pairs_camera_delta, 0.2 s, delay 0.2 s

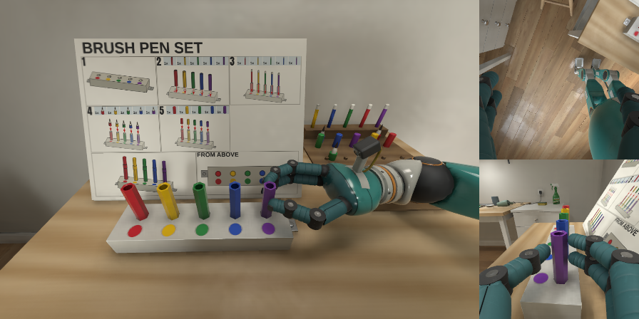R 53 52 260, -99 8 -8, -11 -60 79, 19, tips 0 -18 146, 12 18 147, -12 18 147. L -410 -85 -120, 0 80 60, 91 -25 33, 126, tips 0 75 145, 12 -74 147, -12 -74 147. Base. Head -24 37. Camera 278, 0 -80 -60

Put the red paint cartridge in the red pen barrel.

R: position x=+51 y=-29 z=-5 rotation rx=+0.5 ry=+0.7 rz=-2.1 grip=+1 thumb thumb_x=+0 thumb_y=+0 thumb_z=+0 index index_x=+0 index_y=+0 index_z=+0 middle middle_x=+0 middle_y=+0 middle_z=+0 | L: position x=+0 y=+0 z=+0 | base forward=+0 left=+0 turn_left=+0.0
